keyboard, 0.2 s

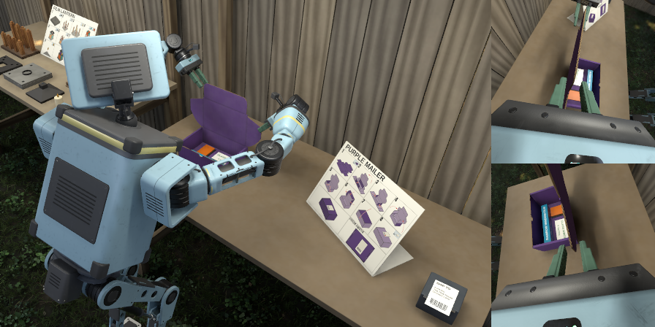R 115 1110 1630, -56 74 36, 57 3 82, 26. L -147 1013 1811, 62 65 -44, -57 -2 -82, 27. Base. Camera 1324, 2 62 78, 100 -4 0

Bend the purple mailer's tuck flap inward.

R> a12 f16 w7 x6 L> d13 f15 s10 x6
